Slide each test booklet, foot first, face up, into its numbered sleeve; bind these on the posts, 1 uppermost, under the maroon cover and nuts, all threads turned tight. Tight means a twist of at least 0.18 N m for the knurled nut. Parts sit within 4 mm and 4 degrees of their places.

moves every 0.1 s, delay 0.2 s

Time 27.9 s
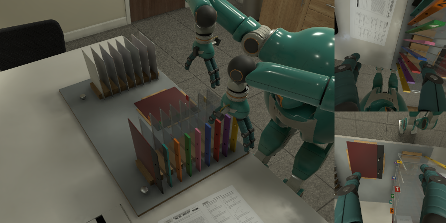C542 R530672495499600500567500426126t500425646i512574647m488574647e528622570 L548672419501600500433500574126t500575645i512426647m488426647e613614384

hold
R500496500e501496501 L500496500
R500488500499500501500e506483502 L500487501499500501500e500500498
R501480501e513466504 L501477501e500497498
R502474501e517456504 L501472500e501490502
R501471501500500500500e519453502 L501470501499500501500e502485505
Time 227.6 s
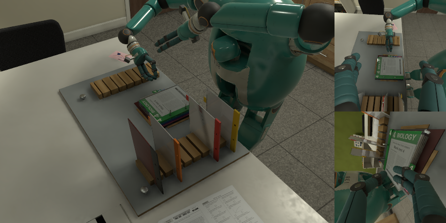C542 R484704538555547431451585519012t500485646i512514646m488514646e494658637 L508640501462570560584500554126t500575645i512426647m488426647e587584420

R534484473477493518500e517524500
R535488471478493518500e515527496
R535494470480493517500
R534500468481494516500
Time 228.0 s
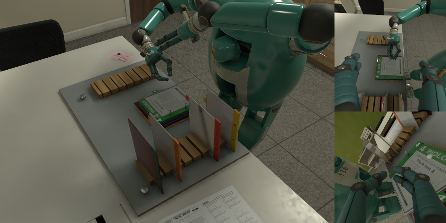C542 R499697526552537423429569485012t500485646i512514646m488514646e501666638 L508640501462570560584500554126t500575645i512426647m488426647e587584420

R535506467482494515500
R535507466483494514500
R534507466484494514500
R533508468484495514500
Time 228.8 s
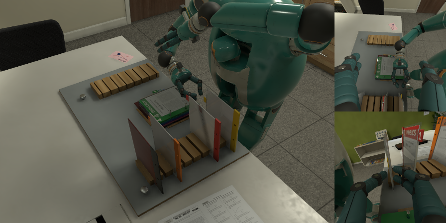C542 R529701498554519418416514447012t500485646i512514646m488514646e511694620 L508640501462570560584500554126t500575645i512426647m488426647e587584420

R503501497
hold
R500500500500500500500
hold
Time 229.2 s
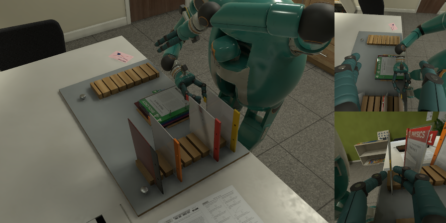C542 R532701495555517418416508446012t500485646i512514646m488514646e513698616 L508640501462570560584500554126t500575645i512426647m488426647e587584420

hold
R501501498
R503502495
R507502490
R509503487
R509504485
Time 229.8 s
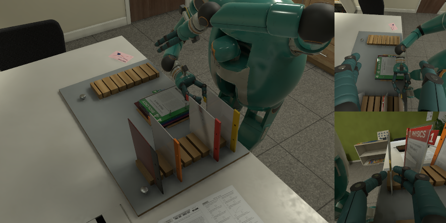C542 R532702494555517418416508446012t500485646i512514646m488514646e513698615 L508640501462570560584500554126t500575645i512426647m488426647e587584420

R509504485t500505500i500496500m500496500
R507503489m500495500
R504501494t500506500i500496500m500495500
R502501497t500503500i500495500m500495500
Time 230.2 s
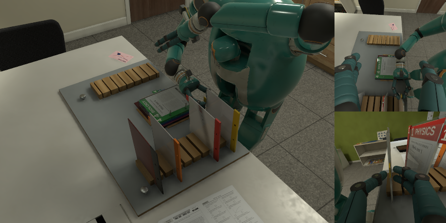C542 R537704488555517418416508446010t500486646i512513646m488513647e513702610 L508640501462570560584500554126t500575645i512426647m488426647e587584420

Rt500500499i500495500m500500499
Rt500507497i500496498m500495498
Rt500518491i500490494m500487494
R500500500t500528484i500482490m500480490
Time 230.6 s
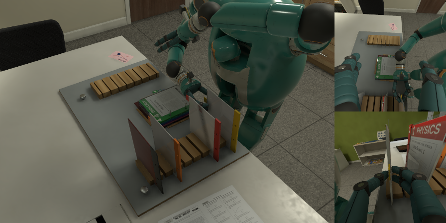C542 R538704486555517418416508446004t500488646i512509647m488510647e513703608 L508640501462570560584500554126t500575645i512426647m488426647e587584420

R499499503t500528483i500480489m500478489
R496497506
R492493510
R489488514
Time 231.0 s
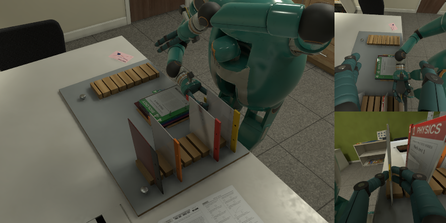C542 R538704486555518418416508446000t500491645i512509646m488509646e513702608 L508640501462570560584500554126t500575645i512426647m488426647e587584420

R485480519
R483472523
R481469527
R479468529
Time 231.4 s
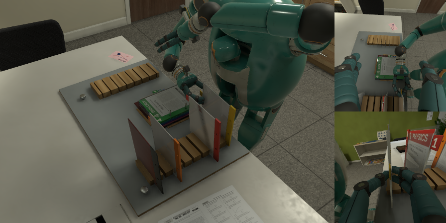C542 R533698492555518418416508446000t500491645i512509646m488509646e510698614 L508640501462570560584500554126t500575645i512426647m488426647e587584420

R477472531499499499500
R475479534
R473488538e515483527
R472494540500500499500e520486525
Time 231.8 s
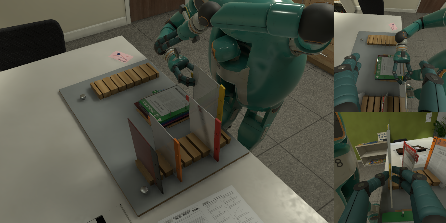C542 R523685505555518418417508446000t500491645i512509646m488509646e507688625 L508640501462570560584500554126t500575645i512426647m488426647e587584420

R473496538501500497500
R474497533503500495500
R477499524506501490500
R480500514510501485500
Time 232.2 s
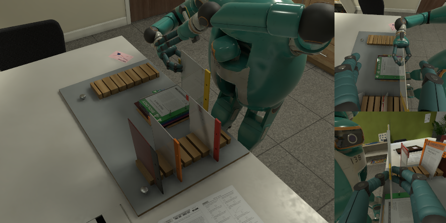C542 R511681523555518419417510446000t500491645i512509646m488509646e513680636 L508640501462570560584500554126t500575645i512426647m488426647e587584420

R483501507513501480500
R485501502514501478500
R485502501514501477500
R485504501515501477500
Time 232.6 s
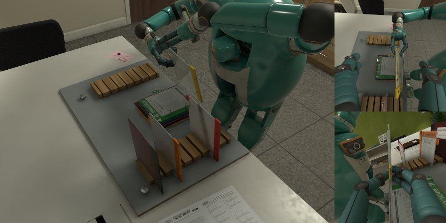C542 R502680530558518420421535450000t500491645i512509646m488509646e510674639 L508640501462570560584500554126t500575645i512426647m488426647e587584420

R486507500515501478500
R486511500515501478500
R486515501515501478500
R486518501515501478500e492507490
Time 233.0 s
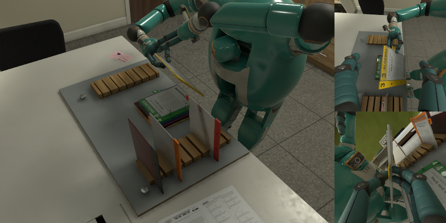C542 R496682530562515423438570464000t500491645i512509646m488509646e502669637 L508640501462570560584500554126t500575645i512426647m488426647e587584420

R486519501515501478500e493511488
R487519501514501478500e495512488
R488519501513501480500e497514488
R489519500512501482500e496511488
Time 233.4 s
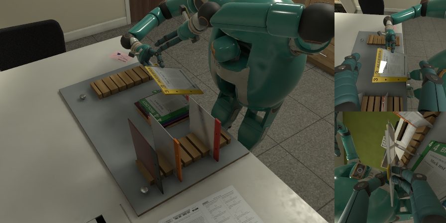C542 R490689531565511425466593484000t500491645i512509646m488508646e497671633 L508640501462570560584500554126t500575645i512426647m488426647e587584420

R491518500510501486500e495507490
R493516500507501490500
R497516500504500494500
R499512500
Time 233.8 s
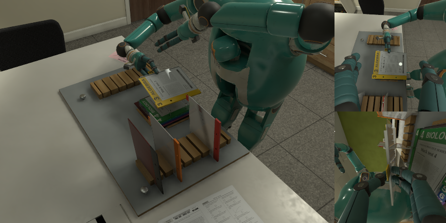C542 R485697531567506426493600502000t500491645i512509645m488508646e495675628 L508640501462570560584500554126t500575645i512426647m488426647e587583420

R500508500
R500505500500500500500
hold
hold
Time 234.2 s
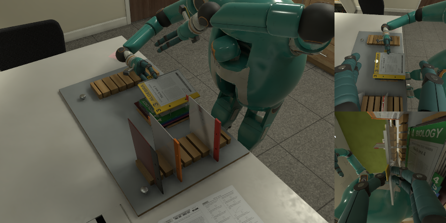C542 R484703531567506426498600506000t500491645i512509645m488508646e495677626 L508640501462570560584500554126t500575645i512426647m488426647e587584420

hold
R500502500
R500504500
R501507500
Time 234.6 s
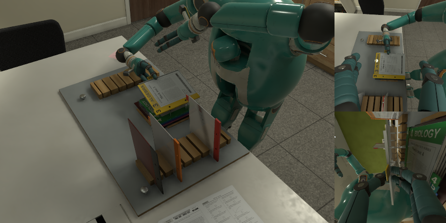C542 R484704531567506426498600506000t500491645i512509645m488508646e495678626 L508640501462570560584500554126t500575645i512426647m488426647e587584420

R501509500499499499500
R500510500
R500510500
R500509500
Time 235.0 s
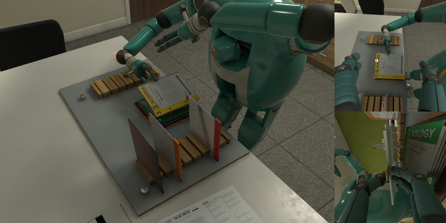C542 R484707531567505426498600506000t500491645i512509645m488508646e496679624 L508640501462570560584500554126t500575645i512426647m488426647e587584420

R500506500
R500503500
hold
hold
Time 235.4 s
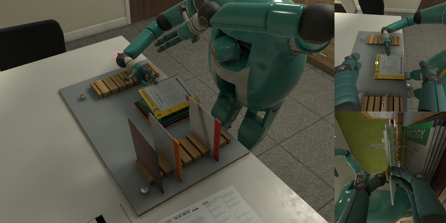C542 R484710531568505426498600505000t500491645i512508645m488508646e496681623 L508640501462570560584500554126t500575645i512426647m488426647e587584420

hold
R500502500501500501500
R500504500502500502500t500521488i500485493m500484492
R501506499504500503500t500507497i500495498m500494498
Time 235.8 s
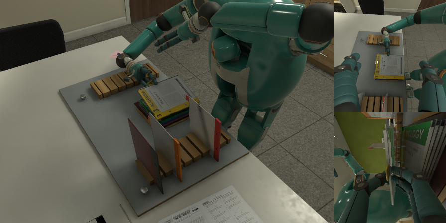C542 R484711531567505426498600506000t500491645i512509645m488508646e496681622 L508640501462570560584500554126t500575645i512426647m488426647e587584420

R501508499506500505500t500499500i500501500m500501500
R500507500508500508500t500498500i500502500m500502500
R501505500510500510500t500498500i500503500m500503500
R501503499511500511500t500498500m500503500
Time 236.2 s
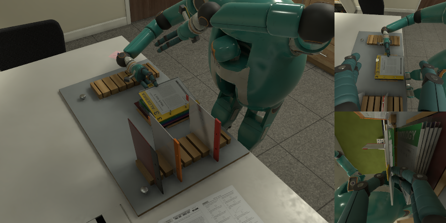C542 R484714531567516427491599513004t500489646i512510646m488510646e495680623 L508640501462570560584500554126t500575645i512426647m488426647e587584420

R501503499511500511500i500502500
R501503499510499510500
R501503499509499509500
R501502499507500507500
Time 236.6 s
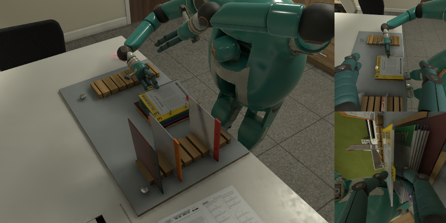C542 R484716531563538432475593529009t500487646i512513646m488513646e492672627 L508640501462570560584500554126t500575645i512426647m488426647e587584420

R500501500505500504500
Ri500499499
R500500500
Rm500499499
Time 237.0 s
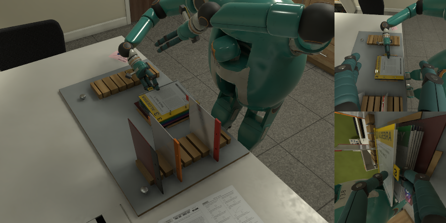C542 R484718531559550436467587537010t500487646i512514646m488514646e489667628 L508640501462570560584500554126t500575645i512426647m488426647e587584420

hold
R499500501
R497500504i500499500m500499500
R494500509500500501500
R489500517
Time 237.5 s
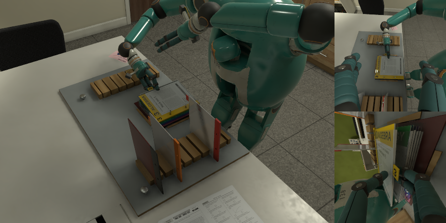C542 R484718531559549436468587537009t500487646i512514645m488513646e489667628 L508640501462570560584500554126t500575645i512426647m488426647e587584420

R485499523i500498499
R485492524i500498499
R486485520
R489478508497499502500t500499500i500499501m500501501e497483506
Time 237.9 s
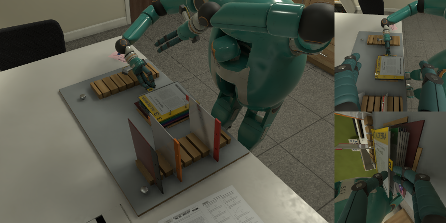C542 R479717539559550436467587537009t500487646i512513645m488512646e490664630 L508640501462570560584500554126t500575645i512426647m488426647e587584420

R493474495493498506500t500498500i500501502e496488502
R496475476488495511500m500501500
R496479461482494515500m500501500
R498483453479493517500i500501500
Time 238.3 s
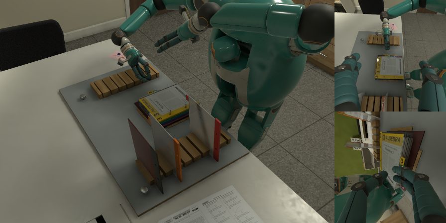C542 R475707540557549434460587530010t500485646i512513646m488513647e490658633 L508640501462570560584500554126t500575645i512426647m488426647e587584420

R498484451479493518500
R498485451479492518500
R498486451479493518500
R500491450479494517500
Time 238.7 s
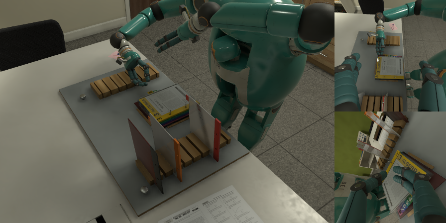C542 R474699519553542426437577498012t500485646i512514647m488514646e487668625 L508640501462570560584500554126t500575645i512426647m488426647e587584420

R502497449481494516500
R504503450483494515500
R506507450483495514500
R507509449483495514500
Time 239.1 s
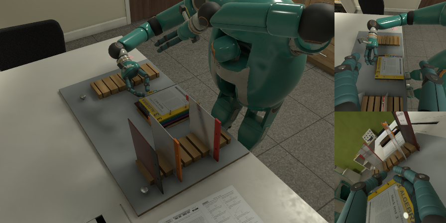C542 R474696497552532421421554470012t500485646i512514647m488514646e484680609 L508640501462570560584500554126t500575645i512426647m488426647e587584420

R506509450484495514500
R506509451485495514500
R506508454486495513500
R504506466489497509500
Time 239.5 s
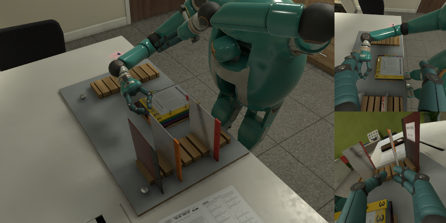C542 R477700474554523419416527452012t500485646i512514647m488514646e485690588 L508640501462570560584500554126t500575645i512426647m488426647e587584420

R503504480493498506500
R501502491
R500500496499500501500
hold
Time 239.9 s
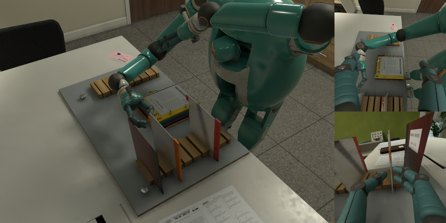C542 R479702461555517419417509445012t500485646i512514647m488514646e487694573 L508640501462570560584500554126t500575645i512426647m488426647e587584420

R500500500
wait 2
R501500498
R504501495
R507501490
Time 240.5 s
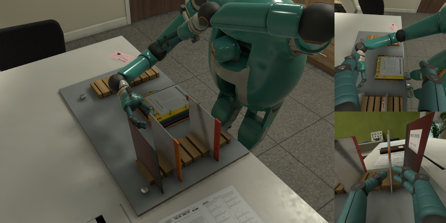C542 R479702461555517418417508445012t500485646i512514647m488514646e487694572 L508640501462570560584500554126t500575645i512426647m488426647e587584420

R509501487
R509502485
R509502486t500505500i500496500m500496500
R507502490t500506500i500495500m500495500
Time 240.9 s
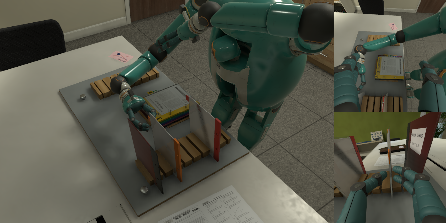C542 R482702457555517419417508445012t500485646i512514647m488514646e487694569 L508640501462570560584500554126t500575645i512426647m488426647e587584420

R505501493t500506500i500495500m500495500e499499497
Ri500495500m500495500
Rt500506497i500496498m500496498
Rt500517491i500488494m500488494
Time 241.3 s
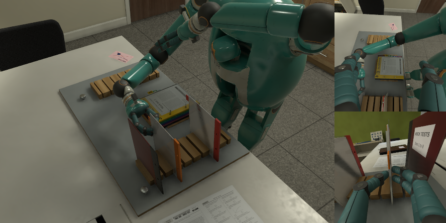C542 R485703452555517418417509445004t500489646i512511647m488511647e488694566 L508640501462570560584500554126t500575645i512426647m488426647e587584420

Rt500526484i500481490m500481490
Rt500528483i500479489m500479489
R498499502i500479489
R496497505
R493493510
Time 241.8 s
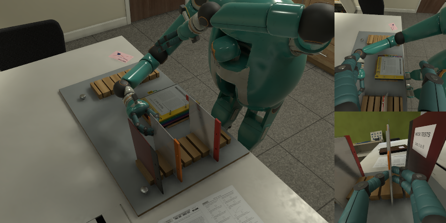C542 R485703452555517418417508445000t500491645i512509646m488509646e488694566 L508640501462570560584500554126t500575645i512426647m488426647e587584420

R489488515
R485480520
R482473524
R480468526
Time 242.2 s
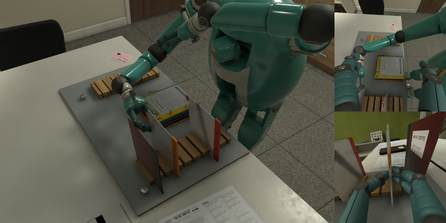C542 R482700456555518418417508446000t500491645i512509646m488509646e486693569 L508640501462570560584500554126t500575645i512426647m488426647e587584420

R478468528
R477472532
R475480536
R473487539
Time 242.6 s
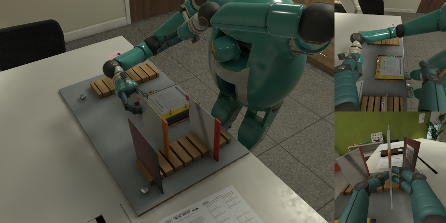C542 R473687467555518418416508446000t500491645i512509646m488509646e481688577 L508640501462570560584500554126t500575645i512426647m488426647e587584420

R473493540
R477496540501500498500e497489523
R482497538503500495500e497489523
R492498533506500490500
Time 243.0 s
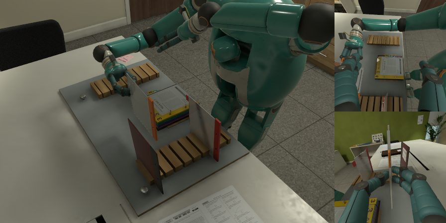C542 R461681484555518418416508446000t500491645i512509646m488509646e478684588 L508640501462570560584500554126t500575645i512426647m488426647e587584420

R503499529510500484500
R512499525512500480500
R517500523514500478500
R519501522515501478500
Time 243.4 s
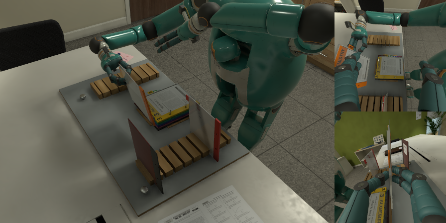C542 R458679500557517420419526448000t500491645i512509646m488509646e478680598 L508640501462570560584500554126t500575645i512426647m488426647e587584420

R519503522515501478500
R519508522514500477500
R519512522514500477500
R518516522515500477500
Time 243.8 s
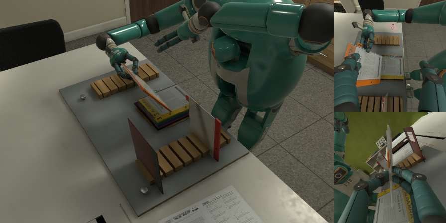C542 R466680510561516422433562459000t500491645i512509646m488509646e482677609 L508640501462570560584500554126t500575645i512426647m488426647e587584420

R518519522515501477500
R519520522514501478500
R518520521514500478500
R517520519513500479500e514503513
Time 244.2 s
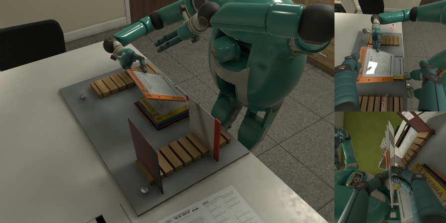C542 R474687519565511425459588478000t500491645i512509646m488509646e487676618 L508640501462570560584500554126t500575645i512426647m488426647e587584420

R515520518512500481500e515506510
R512518515509500485500e512505507
R509516510507500490500e508503505
R505516505504500494500
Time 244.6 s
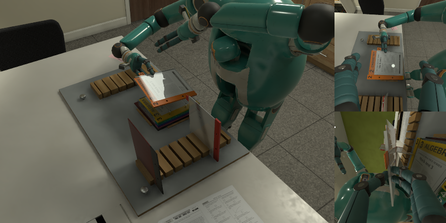C542 R481696528567505426489599497000t500491645i512509646m488508646e493677625 L508640501462570560584500554126t500575645i512426647m488426647e587584420

R502513502
R500507500
R500504500
R500502500
